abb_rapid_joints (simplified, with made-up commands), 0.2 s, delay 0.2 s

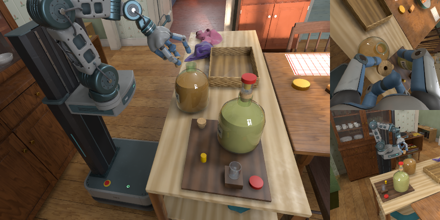R joints 54 -120 -21 135 38 38 114, 430 63 293, 58 11 -81, 20 -98 0, 36, tips 0 -27 157, 56 0 158, 0 28 159, 24 0 98. Torso joints 571. Base. Camera 590 -712 705, -23 71 -66, 97 21 -12
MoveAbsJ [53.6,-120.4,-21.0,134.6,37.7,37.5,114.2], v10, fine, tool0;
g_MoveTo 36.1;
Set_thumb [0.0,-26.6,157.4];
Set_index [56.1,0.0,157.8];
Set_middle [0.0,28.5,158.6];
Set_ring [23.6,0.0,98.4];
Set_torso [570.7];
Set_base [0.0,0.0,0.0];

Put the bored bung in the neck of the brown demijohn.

MoveAbsJ [52.6,-120.7,-20.8,134.3,36.5,37.6,114.1], v20, fine, tool0;
g_MoveTo 21.4;
Set_thumb [0.0,-17.3,153.7];
Set_index [55.7,0.0,157.8];
Set_middle [0.0,12.9,152.0];
Set_ring [23.5,0.0,99.0];
Set_base [0.1,0.0,0.0];
